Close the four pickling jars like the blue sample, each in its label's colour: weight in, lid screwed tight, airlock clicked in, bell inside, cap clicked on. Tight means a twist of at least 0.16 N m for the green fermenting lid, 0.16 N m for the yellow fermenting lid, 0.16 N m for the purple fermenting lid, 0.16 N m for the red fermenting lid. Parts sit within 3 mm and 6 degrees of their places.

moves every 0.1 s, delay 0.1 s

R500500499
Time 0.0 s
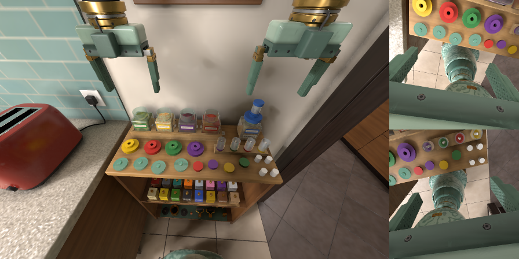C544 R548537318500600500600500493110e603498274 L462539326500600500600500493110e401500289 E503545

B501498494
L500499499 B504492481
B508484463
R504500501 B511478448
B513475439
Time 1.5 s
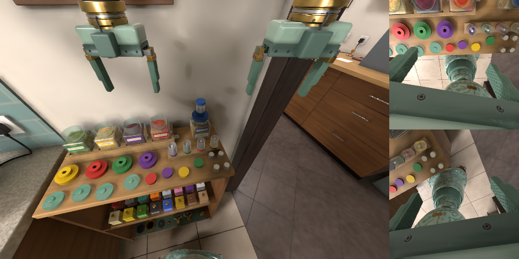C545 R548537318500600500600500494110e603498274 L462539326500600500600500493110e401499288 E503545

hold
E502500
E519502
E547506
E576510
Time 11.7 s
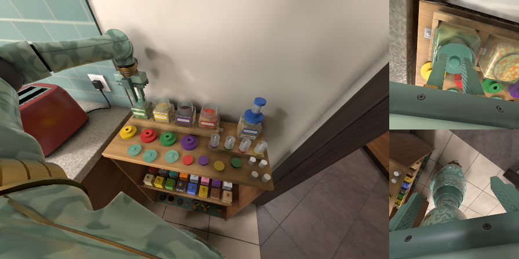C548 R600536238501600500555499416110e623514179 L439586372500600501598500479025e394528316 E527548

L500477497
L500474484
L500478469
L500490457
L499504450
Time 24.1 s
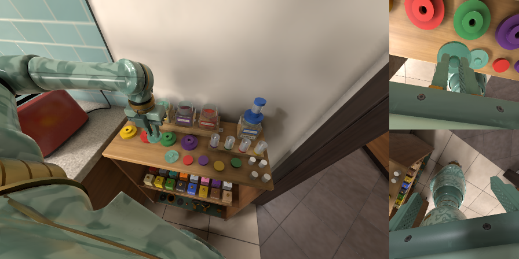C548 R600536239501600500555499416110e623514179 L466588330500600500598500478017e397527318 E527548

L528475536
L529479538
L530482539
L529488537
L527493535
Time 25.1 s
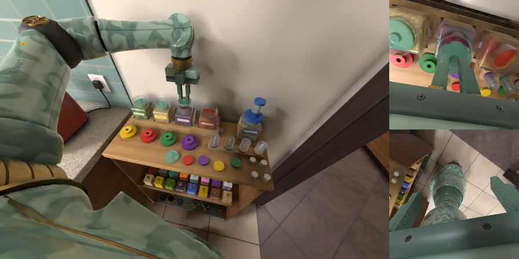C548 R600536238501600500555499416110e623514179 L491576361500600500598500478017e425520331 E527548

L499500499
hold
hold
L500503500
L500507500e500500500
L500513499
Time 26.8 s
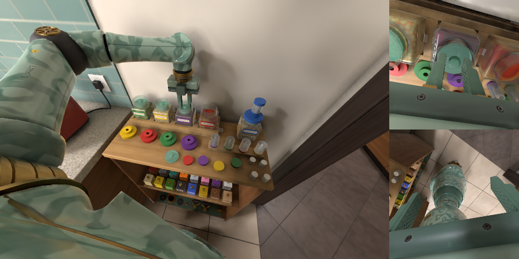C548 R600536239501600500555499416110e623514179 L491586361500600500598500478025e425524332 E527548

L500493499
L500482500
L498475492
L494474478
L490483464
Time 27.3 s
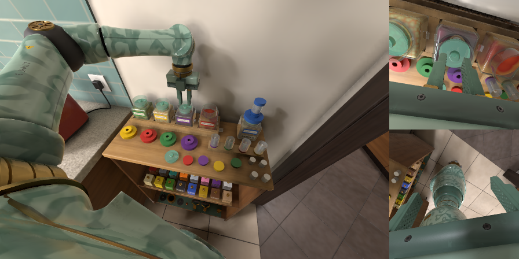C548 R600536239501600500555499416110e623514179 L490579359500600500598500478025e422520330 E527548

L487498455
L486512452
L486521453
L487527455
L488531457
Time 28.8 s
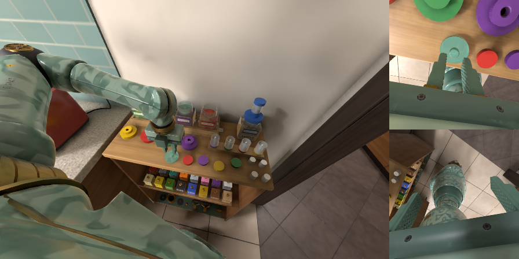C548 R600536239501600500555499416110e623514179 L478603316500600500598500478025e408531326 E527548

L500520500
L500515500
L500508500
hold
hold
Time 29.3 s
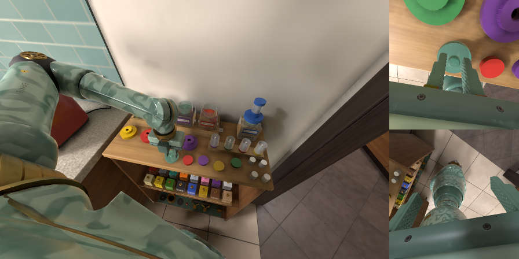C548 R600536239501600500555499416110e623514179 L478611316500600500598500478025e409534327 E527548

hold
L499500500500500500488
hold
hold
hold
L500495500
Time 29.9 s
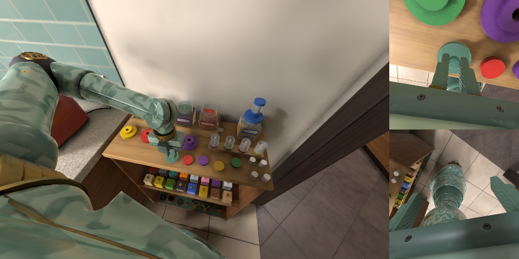C548 R600536239501600500555499416110e623514179 L478611316500600500598500478017e409534326 E527548

L500488500
L502479502
L506472506
L513467512
L520465520
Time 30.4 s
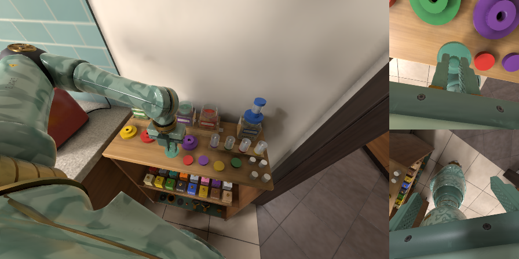C548 R600536239501600500555499416110e624514179 L480599319500600500598500479017e410528326 E527548

L526465526
L529468530
L530471531
L531474532
L532477534
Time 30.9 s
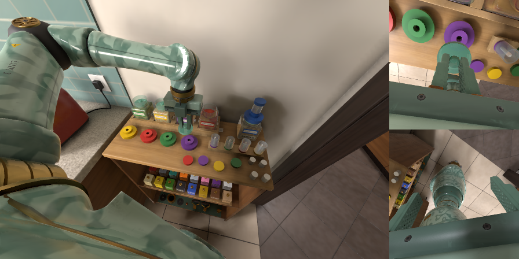C548 R600536239501600500555499416110e623514179 L494584333500600500598500478017e421520329 E527548

L533480534
L533485534
L532490533
L528496529
L522502523
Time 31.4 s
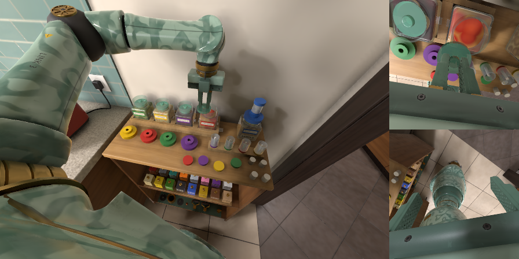C548 R600536239501600500555499416110e623514179 L513575351500600499598500478017e443517332 E527548

L514505515
hold
L500501501
hold
hold
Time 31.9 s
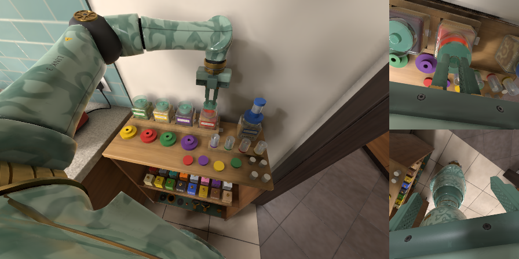C548 R600536239501600500555499416110e623514179 L516577355500600500598500478017e448518333 E527548

hold
L500503500
L500507500
L500513500
L500517499
L499518499
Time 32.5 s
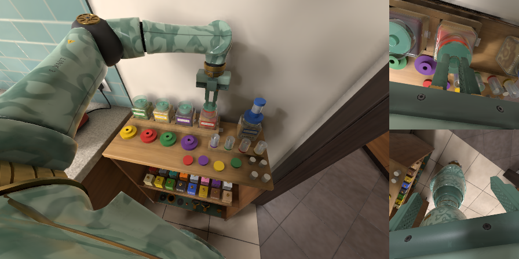C548 R600536239501600500555499416110e623514179 L517580356500600500598500478017e448520333 E527548

L499514499
L499508499
L500502500
hold
hold
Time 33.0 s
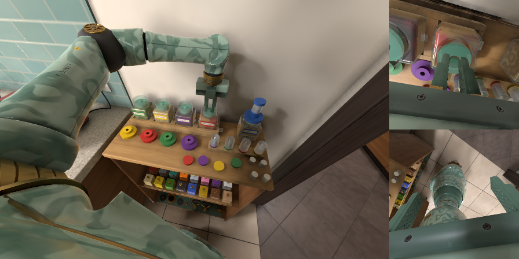C548 R600536239501600500555499416110e623514179 L516586356500600500598500478017e448524334 E527548

L500500499500500500510
L500500499500500500508
L500498499500499500500
L499488500500498500500
L498478498500497500500
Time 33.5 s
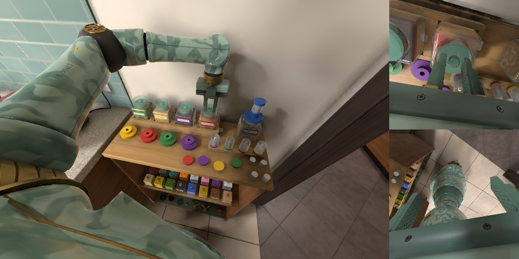C548 R600536239501600500555499416110e623514179 L517586355500600500598500479025e448522334 E527548

L490476489500496500500
L480483478500496500500
L472499472500495500500
L469514468500495500500
L471526469500495500500
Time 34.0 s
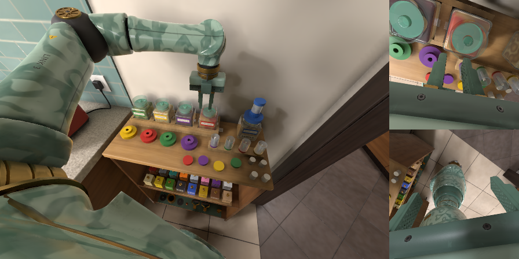C548 R600536239500600500555500416110e623514179 L508579346500600501599500487025e435518332 E527548

L474532472499495500500
L478535476499495500500
L482535480499495500500
L488531487500495501500
L493525493500496501500
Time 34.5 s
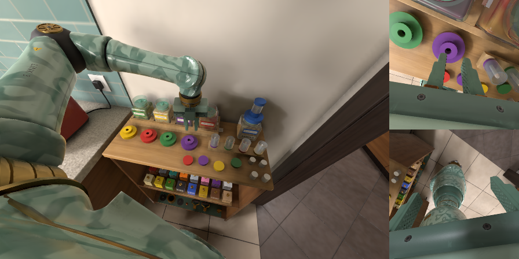C548 R600536239500600500555500416110e623514179 L497595335501600500600499495025e426524332 E527548

L498514496
hold
hold
L499499500
L499499500500500500521
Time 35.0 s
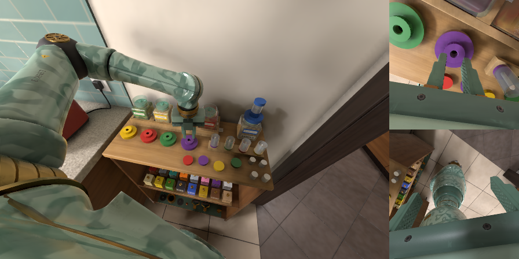C548 R600536239501600500555499416110e623514179 L495602333500600500600500499025e425527332 E527548

L500500500
hold
hold
L500501500
L500508500
L499516500
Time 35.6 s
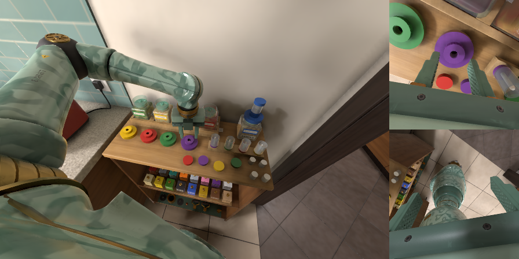C548 R600536239501600500555499416110e623514179 L495602333500600500600500499046e426528332 E527548

L499518499
L500515499
L500508499
hold
hold
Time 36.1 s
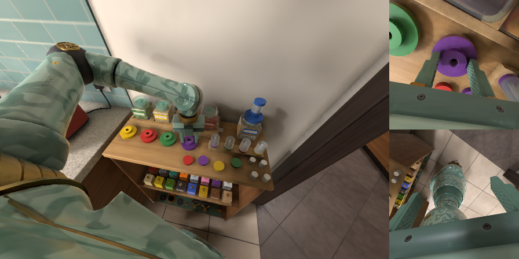C548 R600536239501600500555499416110e623514179 L495609333500600500600500499046e426532333 E527548

L500500500500500499485
L500500500
hold
hold
L499498499500499500500
L499492500500493500500
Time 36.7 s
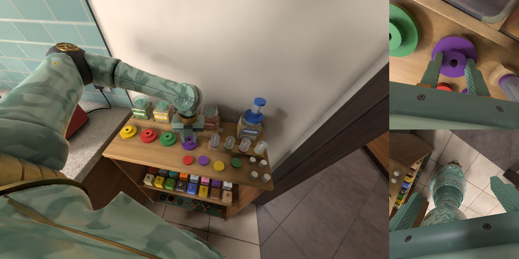C548 R600536239501600500555499416110e623514179 L495609333500600500600500499036e426532333 E527548

L500484500500486500500
L500474500500482500500
L499466501500481500500
L497459503500482500500
L494454505500482501500
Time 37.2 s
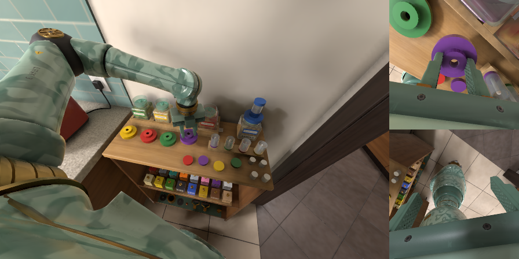C548 R600536239501600500555499416110e623514179 L494595334501600501596499529036e424522331 E527548

L492453510500482501500
L490455517500482500500
L490464528499482500500
L491476537499482500500
L496490542500482501500
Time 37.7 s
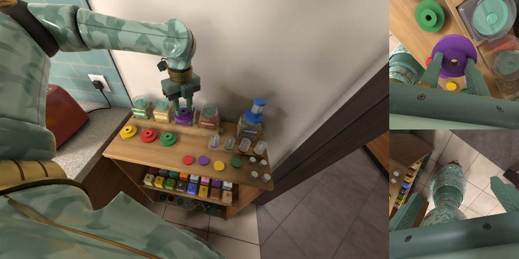C548 R600536239501600500555499416110e624514179 L490574345501600499581500559036e420512327 E527548

L500500541501482501500
L503505535501482500500
L503506527501483500500
L502504515501489500500
hold
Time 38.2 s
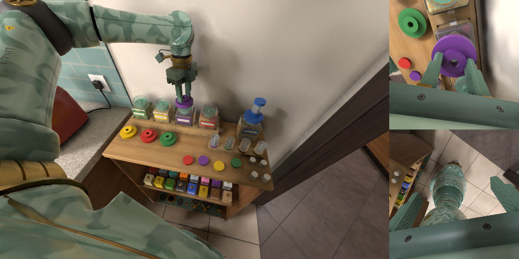C548 R600536239501600500555499416110e623514179 L491575361500600499560500580036e427513329 E527548

hold
hold
L500504499
L500507500
L500509500
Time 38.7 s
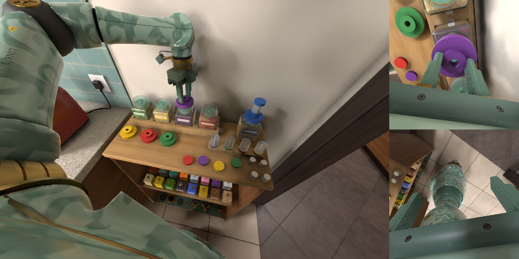C548 R600536239501600500555499416110e623514179 L491577361500600500560500580036e427513329 E527548

L500508499
L500507499
L500505499500504500500
L500502499500522500500
L500501500500541500500
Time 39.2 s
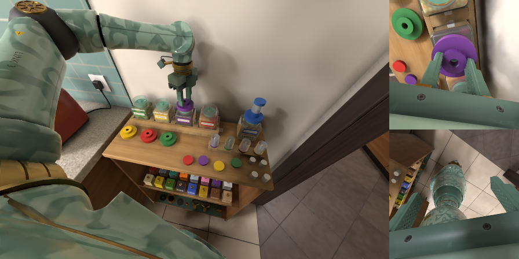C548 R600536239501600500555499416110e623514179 L491580361500600500570500572036e426516330 E527548

L500501500500551500500
L500501500500554499500
L500501500500554499500e498509502
L500501500500553500500
L500501500500553500500
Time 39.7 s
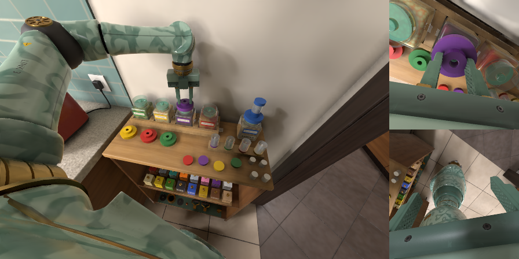C548 R600536238501600500555500416110e623514179 L491580361500600500599500484036e425521331 E527548

L500501500500554499500
L500501500500554499500
L500501500500553500500
L500501500500553500500
L500501500500553500500
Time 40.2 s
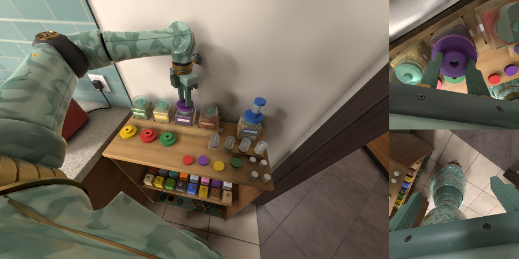C548 R600536238501600500555500416110e623514179 L491580361500600501542501409036e424528332 E527548

L500501500500554500500
L500501500500550500500
L500500500500532500500
hold
hold
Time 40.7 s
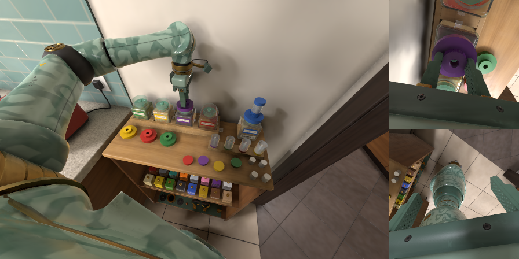C548 R600536238501600500555499416110e623514179 L491580361500600501477501403036e424532332 E527548

hold
L500500500499500500510
hold
hold
hold
L499500499500489500500
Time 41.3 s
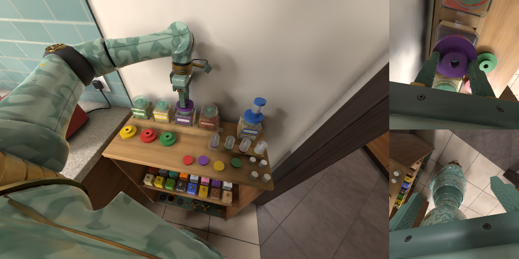C548 R600536238501600500555499416110e623514179 L491580361500600500477500403046e424532332 E527548

L499499500501468500500
L500499500501452500500
L500499500500447500500
L500499499500447500500
L500499499500447500500
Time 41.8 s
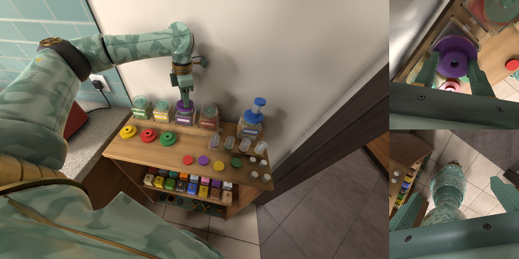C548 R600536238501600500555499416110e623514179 L491580361500600501544500410046e424527332 E527548

L500499499500447500500
L499499500500446500500
L499499500500446500500
L500500499500447500500
L500500499500447500500
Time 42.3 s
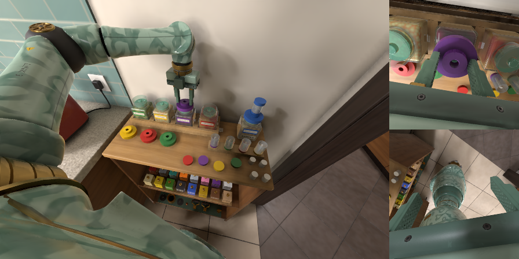C548 R600536238501600500555499416110e623514179 L491580361500600500599500487046e425521331 E527548

L500499500500447500500
L500499500500447500500
L500499499500447500500
L500499499501459500500
L500499500501479500500
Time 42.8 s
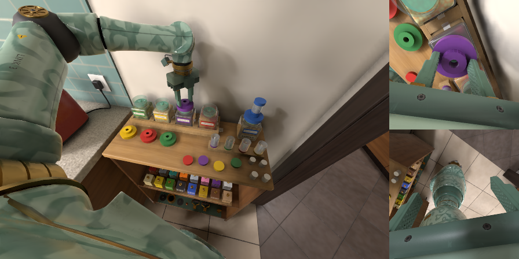C548 R600536238501600500555499416110e623514179 L491580361500600500568500574046e426515330 E527548

hold
hold
hold
L500500499500501500484
hold
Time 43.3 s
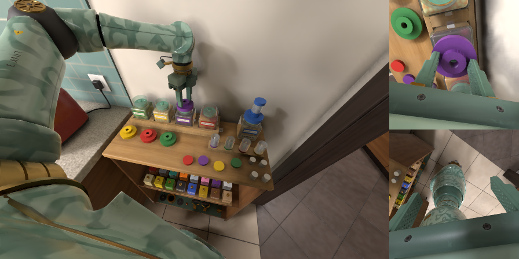C548 R600536238501600500555499416110e623514179 L491580361500600500560500580045e427515330 E527548

hold
hold
L500500500500511500500
L500500499500532500500
L500500499500548500500
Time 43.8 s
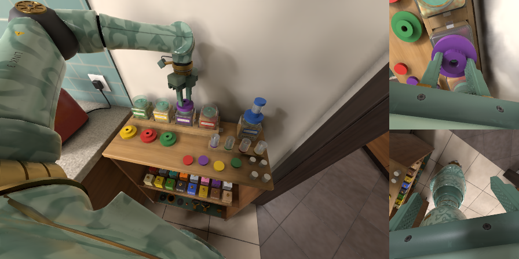C548 R600536238501600500555499416110e623514179 L491580361500600501575500566036e426516330 E527548

L500500499499553500500
L500500499499553500500
L500500499499553500500
L500500499500553500500
L500500499500553500500
